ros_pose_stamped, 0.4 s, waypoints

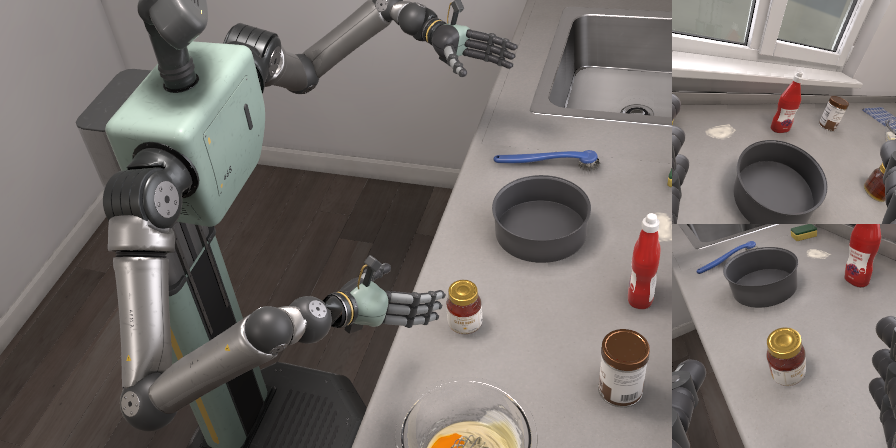R 517 -160 234, 44 80 -42, 87 -49 -2, 114, tips 0 -64 148, 23 68 148, 0 68 148, -23 68 148. L 522 445 314, 84 -54 -9, -51 -83 22, 126, tips 0 76 145, 23 -74 147, 0 -74 147, -23 -74 147. Camera 927 -1144 1394, -35 65 -68, 93 34 -15
right_pose: {position: {x: 0.5174, y: -0.1599, z: 0.2343}, orientation: {x: -0.728, y: -0.422, z: -0.462, w: 0.281}}
right_gripper: {position: 0.1142}
right_thumb: {thumb_x: 0.0000, thumb_y: -0.0642, thumb_z: 0.1483}
right_index: {index_x: 0.0230, index_y: 0.0677, index_z: 0.1482}
right_middle: {middle_x: 0.0000, middle_y: 0.0677, middle_z: 0.1482}
right_ring: {ring_x: -0.0230, ring_y: 0.0677, ring_z: 0.1482}
left_pose: {position: {x: 0.5224, y: 0.4455, z: 0.3138}, orientation: {x: 0.728, y: -0.128, z: 0.622, w: 0.258}}
left_gripper: {position: 0.1261}
left_thumb: {thumb_x: 0.0000, thumb_y: 0.0758, thumb_z: 0.1449}
left_index: {index_x: 0.0230, index_y: -0.0741, index_z: 0.1465}
left_middle: {middle_x: 0.0000, middle_y: -0.0741, middle_z: 0.1465}
left_ring: {ring_x: -0.0230, ring_y: -0.0741, ring_z: 0.1465}

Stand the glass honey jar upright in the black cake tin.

right_pose: {position: {x: 0.5610, y: -0.0570, z: 0.1341}, orientation: {x: -0.799, y: -0.490, z: -0.298, w: 0.181}}
right_gripper: {position: 0.1246}
right_thumb: {thumb_x: 0.0000, thumb_y: -0.0719, thumb_z: 0.1445}
right_index: {index_x: 0.0230, index_y: 0.0710, index_z: 0.1466}
right_middle: {middle_x: 0.0000, middle_y: 0.0710, middle_z: 0.1466}
right_ring: {ring_x: -0.0230, ring_y: 0.0710, ring_z: 0.1466}
left_pose: {position: {x: 0.5219, y: 0.4464, z: 0.3134}, orientation: {x: 0.727, y: -0.128, z: 0.623, w: 0.259}}
